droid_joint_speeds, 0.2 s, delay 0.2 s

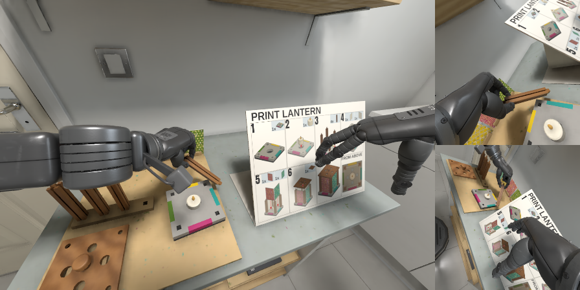R joints 134 85 -71 118 121 -93 0, 356 -318 207, 0 0 -100, 71 71 0, 96, tips 15 -12 123, 21 106 124, 4 106 125, -13 107 122, -28 104 102. L joints 130 36 -98 123 56 -56 69, 517 -4 134, 35 -17 -92, -75 54 -39, 4, tips 15 -33 124, 16 -60 125, 6 -45 63, -10 -42 56, -22 -41 51. Torso joints 130. Base. Head -10 21. Camera 214 -18 397, 80 -17 -58, -18 -98 4

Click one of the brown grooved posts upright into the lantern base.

[0.00, 0.00, 0.00, 0.00, 0.00, 0.00, 0.00, 0.00, 0.000, 0.000, 0.000, 0.000, 0.000, 0.000, 0.000, 0.000, 0.000, 0.000, 0.000, 0.000, 0.000, 0.000, 0.000, 0.14, -0.03, -0.06, -0.07, 0.11, 0.20, -0.69, 1.00, 0.000, 0.000, 0.000, 0.000, 0.000, 0.000, 0.000, 0.000, 0.000, 0.000, 0.000, 0.000, 0.000, 0.000, 0.000, 0.000, 0.000, 0.000, 0.00, 0.00, 0.00]
